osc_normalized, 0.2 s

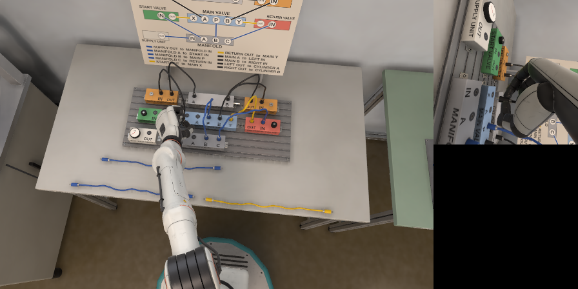R 705 174 99, 58 -47 -67, 64 77 1, 0, tips 23 52 153, 26 80 156, 9 64 89, -14 61 80, -31 59 72. Base. Camera 231 6 1230, 32 3 -95, 10 -100 0

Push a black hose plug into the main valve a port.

[0.172, -0.117, -0.012, -0.162, -0.175, -0.093, 1.00, 0.000, 0.000, 0.000, 0.000, 0.000, 0.000, 0.000, 0.000, 0.000, 0.000, 0.000, 0.000, 0.000, 0.000, 0.000, 0.000, 0.000, 0.000]
